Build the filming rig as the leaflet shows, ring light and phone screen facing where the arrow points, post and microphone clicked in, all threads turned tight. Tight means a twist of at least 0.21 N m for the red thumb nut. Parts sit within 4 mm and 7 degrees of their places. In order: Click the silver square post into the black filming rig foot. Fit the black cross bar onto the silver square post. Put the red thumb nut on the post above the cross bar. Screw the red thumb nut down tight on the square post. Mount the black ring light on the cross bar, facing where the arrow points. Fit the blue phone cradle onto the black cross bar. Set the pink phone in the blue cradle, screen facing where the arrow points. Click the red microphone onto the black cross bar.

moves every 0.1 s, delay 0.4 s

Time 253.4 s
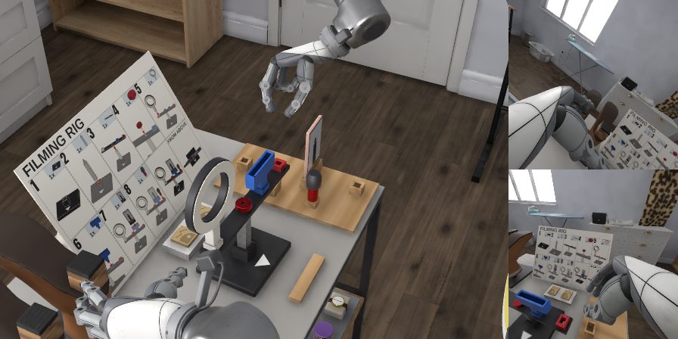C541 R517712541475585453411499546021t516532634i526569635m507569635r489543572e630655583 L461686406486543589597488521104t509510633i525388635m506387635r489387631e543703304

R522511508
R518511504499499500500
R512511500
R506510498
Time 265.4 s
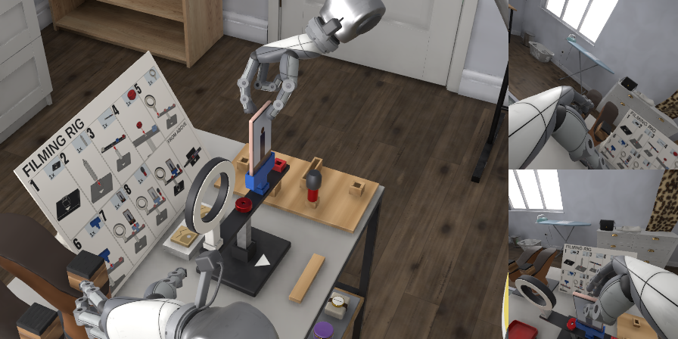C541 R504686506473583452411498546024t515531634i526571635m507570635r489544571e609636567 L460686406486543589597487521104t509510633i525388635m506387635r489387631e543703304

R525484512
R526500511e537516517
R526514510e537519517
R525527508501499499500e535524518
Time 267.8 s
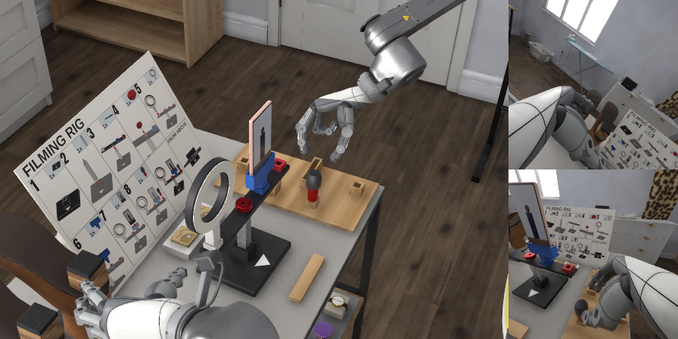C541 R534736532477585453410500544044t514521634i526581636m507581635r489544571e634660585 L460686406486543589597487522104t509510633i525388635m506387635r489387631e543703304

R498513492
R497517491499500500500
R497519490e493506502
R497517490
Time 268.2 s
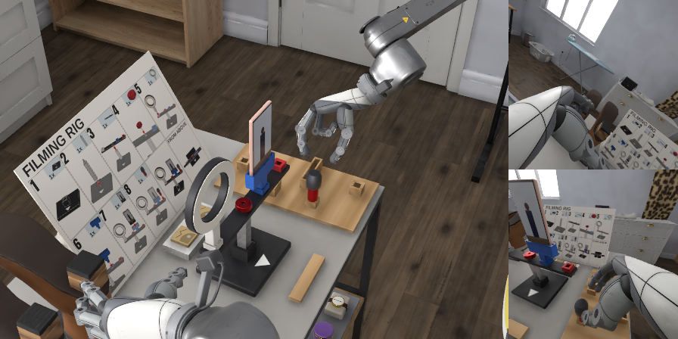C541 R534736532477585453410500544044t514521634i526581636m507581635r489544571e633660585 L460686406486543589597487522104t509510633i525388635m506387635r489387631e543703304

R497513492t500502500i500498500m500499500
R498510493t501506500i500495500m500495500
R500508494i500495500
Ri500494500m500495500
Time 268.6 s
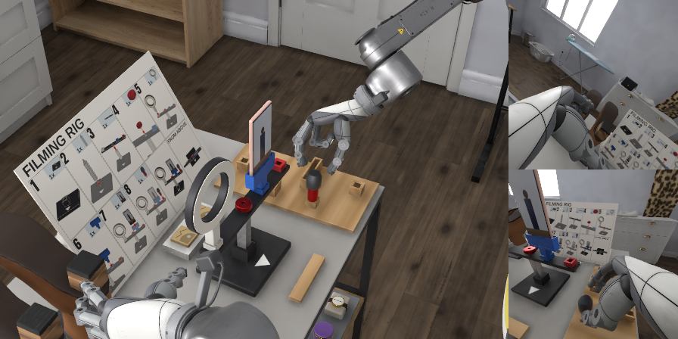C541 R532743529477585452410500544044t514521634i526581636m507581635r489544571e626661585 L460686406486543589597487522104t509510633i525388635m506387635r489387631e543703304

R500502497t501504500i500494500m500495500
Ri500494500m500495500
Rt501504500i500494500m500495500
Rt500501500i499499500m500499500
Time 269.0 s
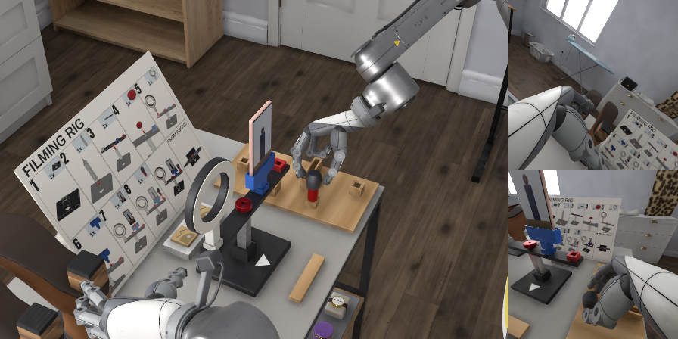C541 R531747527477585452410500544034t515526634i526576636m507576635r489544571e624663585 L460686406486543589597487522104t509510633i525388635m506387635r489387631e543703304

Rt501509498i499497499m500497499r500500499
Rt501517495i498493497m500494497r500500497
Rt502521494i499490497m500492496
Rt501519494r500500497
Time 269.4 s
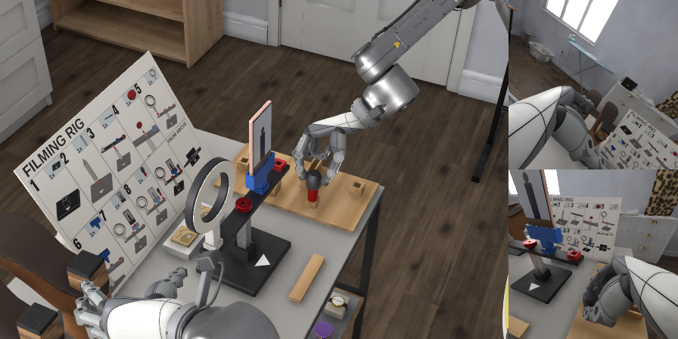C541 R531747527477585452410500544028t515527634i526570636m507572636r489544571e623663585 L460686406486543589597487522104t509510633i525388635m506387635r489387631e543703304

Rt501519495i499489497m499490497r500500497
R501500498t501519495r500500497
R501493498t501519495r500500497
R500486497t501520494m500491497r500501497
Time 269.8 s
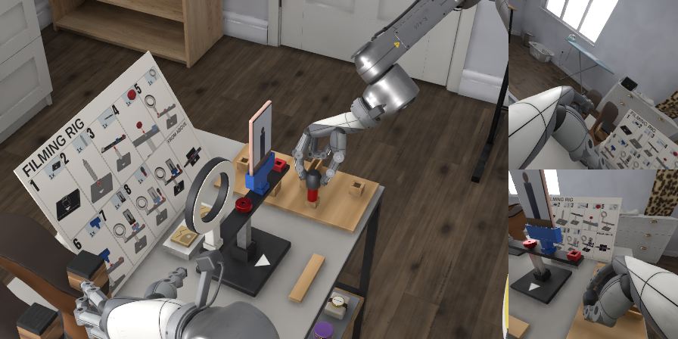C541 R531747527477585452410500544025t515530634i526570635m507571635r489544568e623663585 L460686406486543589597487522104t509510633i525388635m506387635r489387631e543703304

R500478497t501520494r500501497
R499471498500501500500t501520494r500501497
R495465501t501520494
R490461505500501500500t501520494r500501498
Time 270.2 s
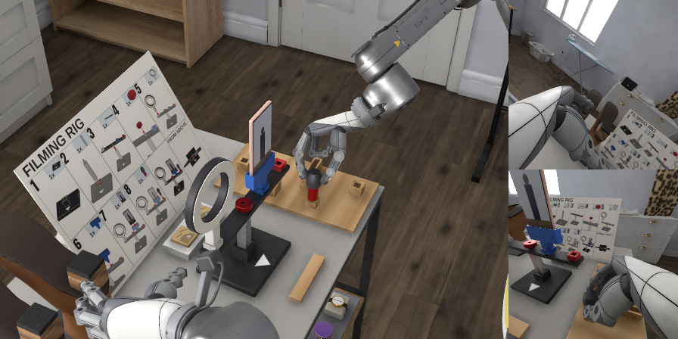C541 R531744528477585452410500544025t515529634i526570635m506571635r489544565e625662585 L460686406486543589597487521104t509510633i525388635m506387635r489387631e543703304

R483459507500502500500t501520494e515492497
R478461506t501520494r500502499e508492497
R475466500500501500500t501520494
R475471493500502500500t501520494
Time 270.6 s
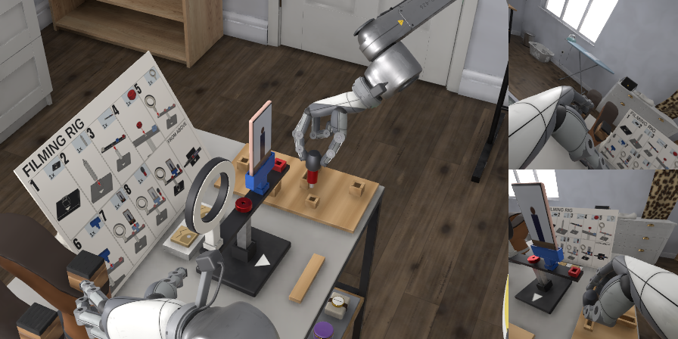C541 R529730529476585453411500546025t515529634i526570635m507571635r489545561e630656583 L461686406486543589597488521104t509510633i525388635m506387635r489387631e543703304

R480479484t501520494
R485487478500501500500t501520494
R490494477t501520494
R495501479t501520494
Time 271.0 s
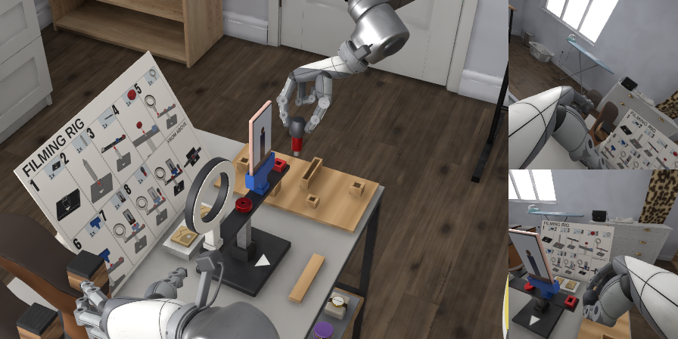C541 R519714531475585454412500548025t515529634i526570635m507571635r489547560e625650580 L460686406486543589597487522104t509510633i525388635m506387635r489387631e543703304

R498505484500501501500t501520494
R500506490t501520494
R501505494t501520494
Rt501520494
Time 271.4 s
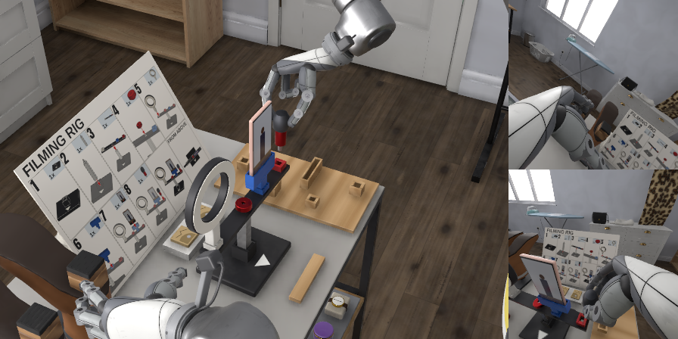C541 R513708523475585454413501549025t515529634i526570635m507571635r489547560e617646577 L460686406486543589597487522104t509510633i525388635m506387635r489387631e543703304

Rt501520494
Rt501520494
Rt501520494
R501503498501500499500t501520494
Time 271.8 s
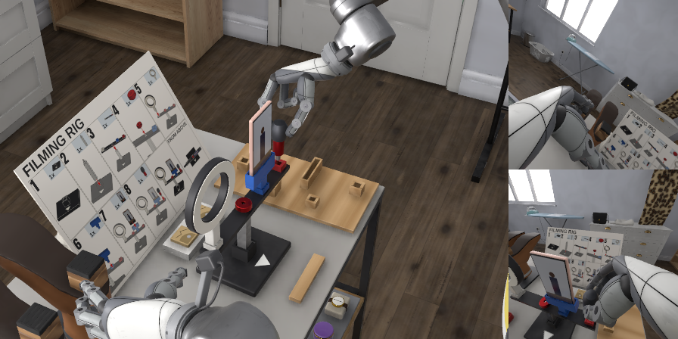C541 R513710520473585454413500550025t515529634i526570635m507571635r489547560e615646576 L460686406486543589597487521104t509510633i525388635m506387635r489387631e543703304

R501505497t501520494e509504504
R501506497501499500500t501520494
R501506497t501520494
R501506498t501520494
R501506498t501520494
R501506498t501520494
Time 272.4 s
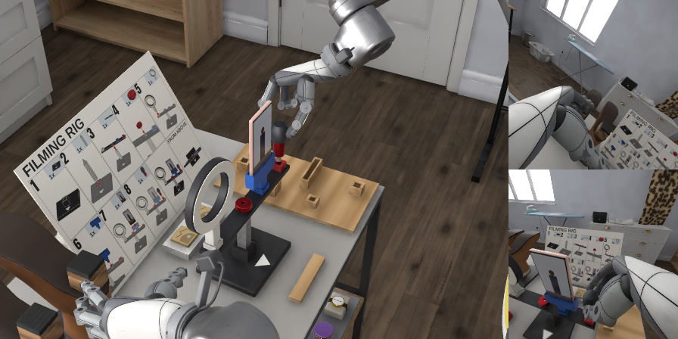C541 R513712520474585454413500550025t515529634i526570635m507571635r489547560e615645575 L460686406486543589597487522104t509510633i525388635m506387635r489387631e543704304

R500507498t501520494
R500507497t501520494
R501506497t501520494
Rt501520494
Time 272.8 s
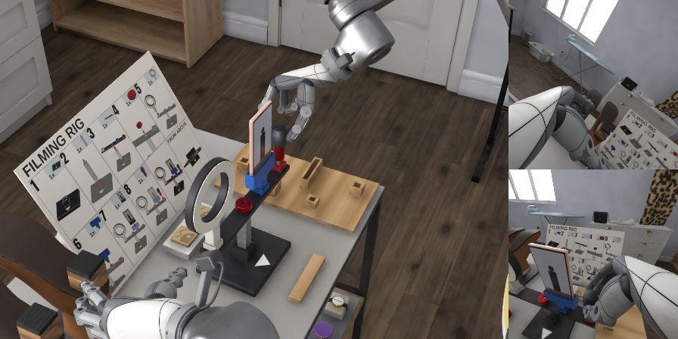C541 R513714520474585455413500549025t515529634i526570635m507571635r489547560e614646576 L460686406486543589597487522104t509510633i525388635m506387635r489387631e543703304

Rt501520494
Rt500520494
Rt500520494
R500502498t501523493i498488497m500489496
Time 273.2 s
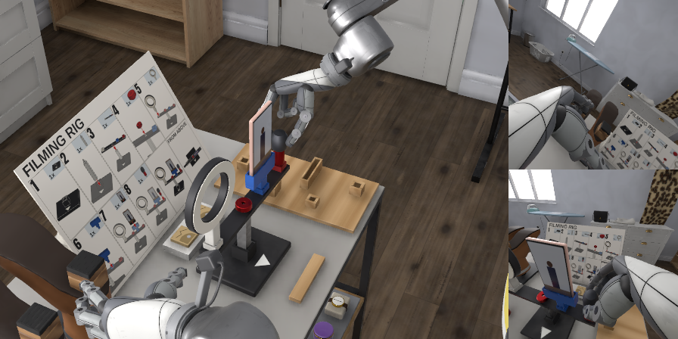C541 R513716520474585455413500549025t515529634i526570635m507571635r489547560e613647576 L460686406486543589597487522104t509510633i525388635m506387635r489387631e543703304

R500504498t502533488i497483495m499485494
R501507498t503534487i497483494m499484493
R501509498t503535486i497482494m499483493
R500511498t503534486
R500512498t503534487
R500513498t504534487
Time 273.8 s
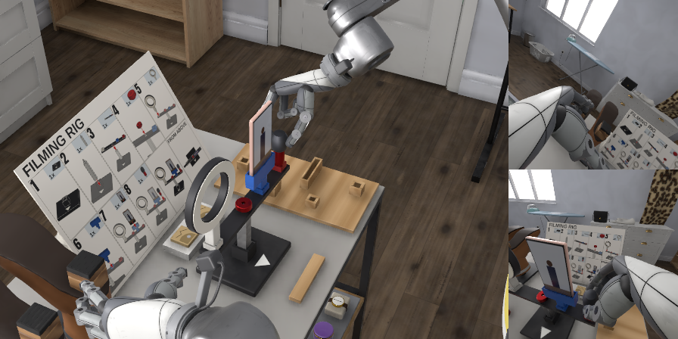C541 R513716520474585455413499549024t515530634i526570636m507570635r489547560e613647576 L461686406486543589597488521104t509510633i525388635m506387635r489387631e543703304

Rt504534487
Rt504534487
R500508498t504534487
R500505498t504534487
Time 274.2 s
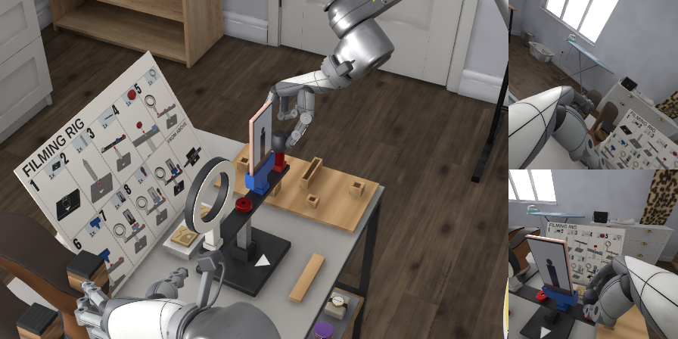C541 R513717520473585454413499549024t515530634i527570635m507570635r489547560e613647576 L461686405486543589597488521104t509510633i525388635m506387635r489387631e543704304

R500501498t504534486
R501498498t504534486
R501498497t504535486
Rt504535486
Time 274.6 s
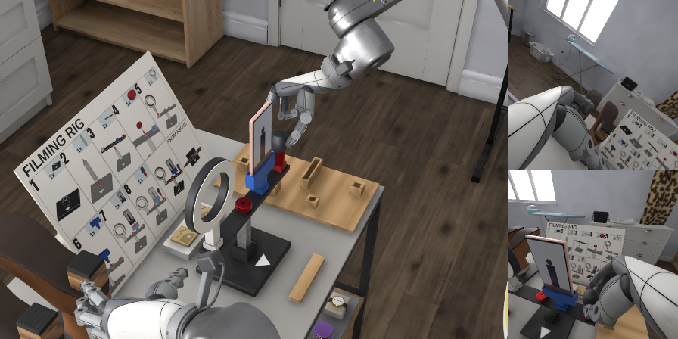C541 R513717520474585455413499549024t515530634i527569635m507570635r489547560e613647576 L460687406486543589597487521104t509510633i525388635m506387635r489387631e543704304

Rt504535486
Rt504535486
R501500498t504535486
Rt504535486
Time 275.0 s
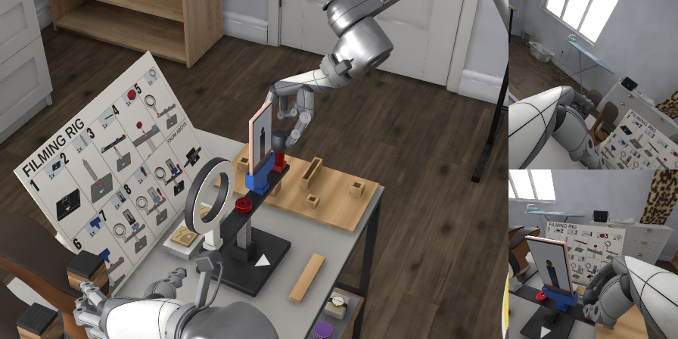C541 R513716520474585455413500549024t515530634i527569636m507570635r489547560e613647576 L460686406486543589597487522104t509510633i525388635m506387635r489387631e543704304

Rt504535486
Rt504535486
Rt503530489i497484495m499486494
Rt501513497i499493498m500494498
R501499498t500499500i500501500m501500500
Rm500501500
R501499498i500501500
Rt500500499m500501500
Rt500499500i500502500m500502500
Rt499495500i500507500m500506500r500499502
Rt499492500i499510499m500509499r500497506
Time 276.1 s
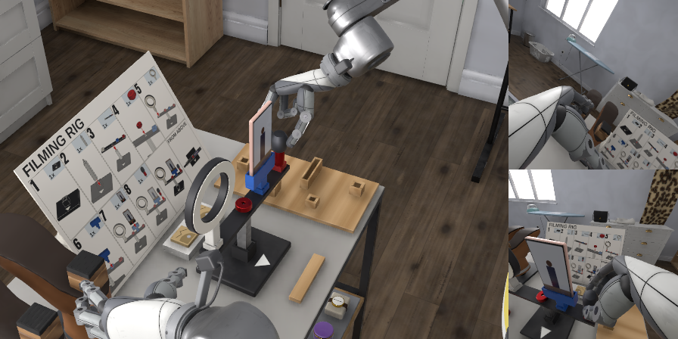C541 R513716520474585455413500549028t515528634i527571636m507572635r489547560e613647576 L460686406486543589597487521104t509510633i525388635m506387635r489387631e543703304

Rt499494500i499507499m500507500r500497507
Rm500503500r500498507
Rr500499505
hold
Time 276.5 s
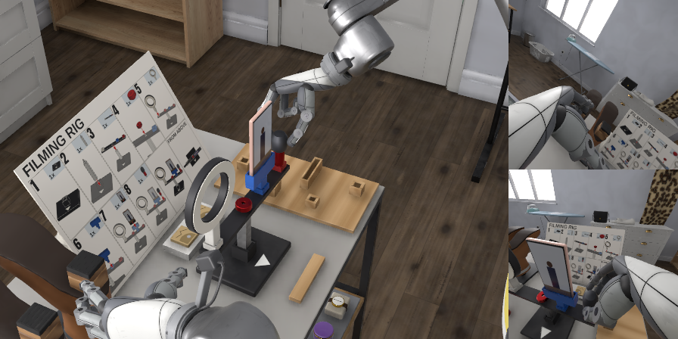C541 R513716520474585455413500549035t514525634i527576636m506576635r489546561e613647576 L460686406486543589597487521104t509510633i525388635m506387635r489387631e543704304

R501496499t500501500r500500502
R502490501
R504482504
R506477506
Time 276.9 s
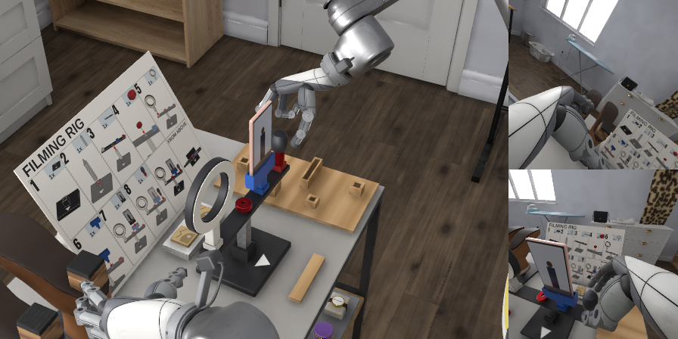C541 R513716520474585455413500549045t514520634i526581635m507581635r489543570e613647576 L460686406486543589597487521104t509510633i525388635m506387635r489387631e543704304

R506473507
R506472507
R505475506
R504478505
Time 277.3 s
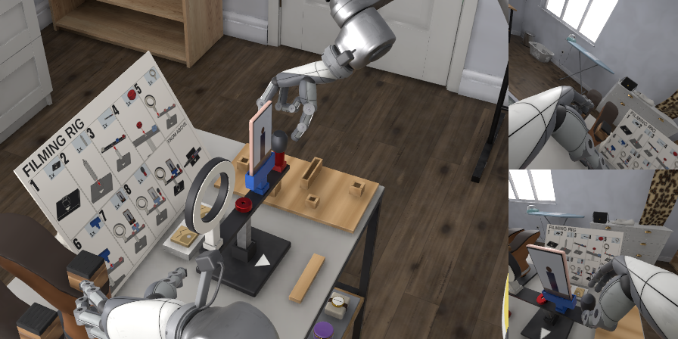C541 R514710522474585455413500549044t514521634i526581635m507581635r489543571e619646577 L460686406486543589597487521104t509510633i525388635m506387635r489387631e543704304

R504483503
R503488502e517505504
R502493500
hold
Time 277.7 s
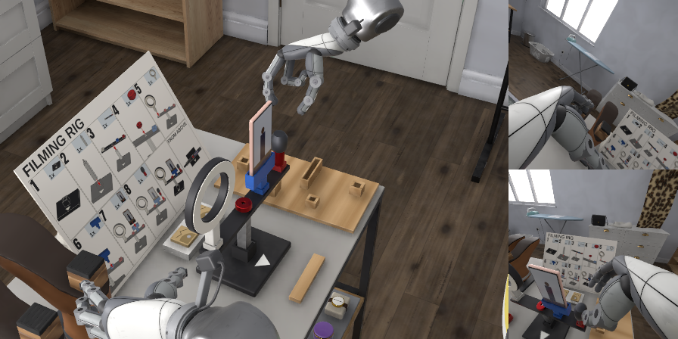C541 R516698526474585455413500549044t514521634i526581635m507581635r489543571e625646578 L461686406486543589597487521104t509510633i525388635m506387635r489387631e543704304

hold
R500501498
hold
hold
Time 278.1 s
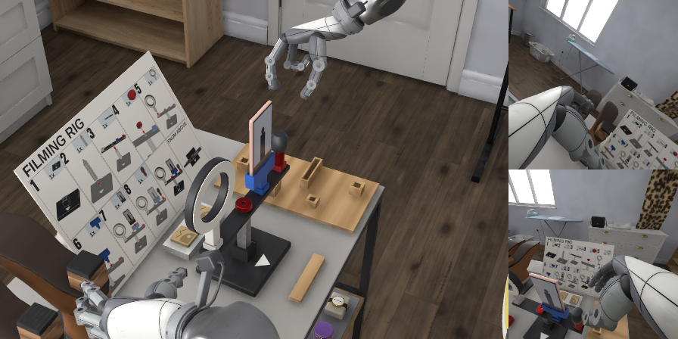C541 R518693528474585455413500549044t514521634i526581635m507581635r489543571e627645577 L460686406486543589597487521104t509510633i525388635m506387635r489387631e543704304

hold
hold
hold
hold
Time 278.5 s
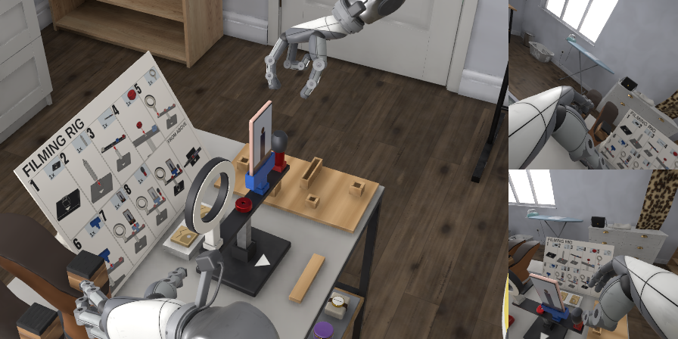C541 R517693528474585455413500549044t514521634i526581635m507581635r489543571e627645577 L460686406486543589597487522104t509510633i525388635m506387635r489387631e543704304

hold
hold
hold
hold
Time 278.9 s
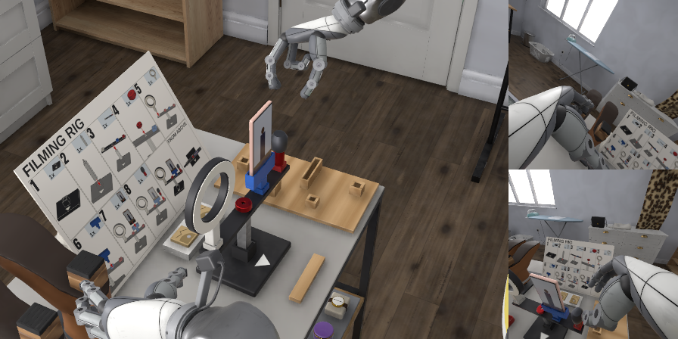C541 R517693528474585455413500549044t514521634i526581635m507581635r489543571e627645577 L460686406486543589597487522104t509510633i525388635m506387635r489387631e543704304

done
